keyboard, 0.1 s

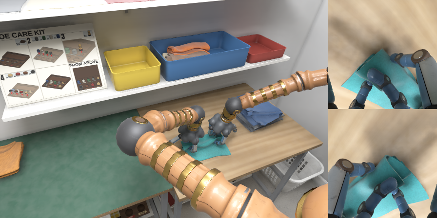R 289 881 827, -15 96 22, 31 25 -91, 50, tips 0 -37 179, 139 0 161, 0 32 179, 22 0 137. L 140 882 778, -2 97 26, -31 -25 92, 50, tips 0 38 179, 140 0 161, 0 -32 179, 23 0 138. Base. Camera 920, 0 64 77, 100 -1 0

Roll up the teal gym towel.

R> r6 k1 L> r6 k1
